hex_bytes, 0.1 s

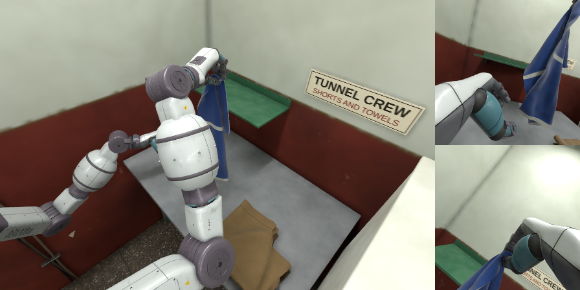R 1 330 705, 40 71 58, 40 -71 58, 0, tips 21 46 154, 28 68 156, 6 65 154. L -187 715 764, 79 57 -24, -48 32 -82, 49, tips 21 -23 153, 30 -93 154, 6 -93 154. Base. Camera 952, 0 67 74, 100 0 0

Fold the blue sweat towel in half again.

800800800800800800FFF8008008008008008008008008007E87C28367BC8BC79C95A800800800800800800800800800800800800
